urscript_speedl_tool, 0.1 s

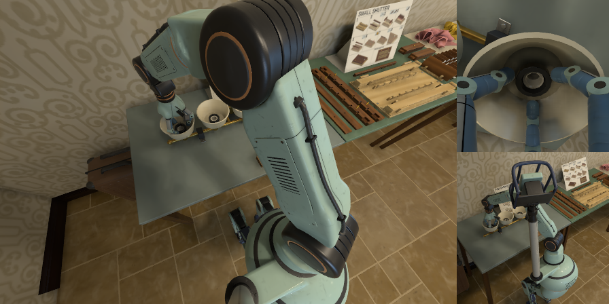R -204 508 397, 0 100 0, -96 0 -29, 51, tips 0 -34 146, 29 17 146, -29 16 146. Base. Head -22 62. Camera 625, 0 88 47, 100 0 0

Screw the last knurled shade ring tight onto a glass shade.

speedl(in_tool([0.000, 0.000, 0.019, 0.02, 0.00, -1.92]), a=5)
rq_move(163)
set_thumb([0.000, 0.000, 0.000])
set_index([0.000, 0.000, 0.000])
set_middle([0.000, 0.000, 0.000])
set_base([0.000, 0.000, 0.00])
set_head([0.00, 0.00])
